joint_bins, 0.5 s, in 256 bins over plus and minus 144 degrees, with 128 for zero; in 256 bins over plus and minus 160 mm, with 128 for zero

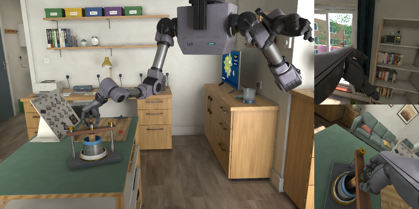R joints 15 8 82 -27 -85 70, 508 -424 190, -1 0 -100, 32 -95 -1, 35, tips 15 21 124, 23 72 125, 5 71 125, -11 40 62, -27 38 56. L joints 19 38 126 2 -74 80, 566 430 598, 79 -15 -59, -46 -78 -42, 96, tips 15 12 123, 26 -105 124, 5 -106 125, -16 -106 122, -40 -102 103. Torso joints 803. Base. Camera 1455 510 607, -84 -48 -24, -49 87 -2

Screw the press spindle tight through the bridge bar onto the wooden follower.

120 141 139 164 144 82 94 128 129 129 128 128 129 128 128 128 128 128 130 128 128 130 128 128 128 128 128 128 255 128 128 128 128 128 128 128 128 128 128 128 128 128 128 128 128 128 128 128
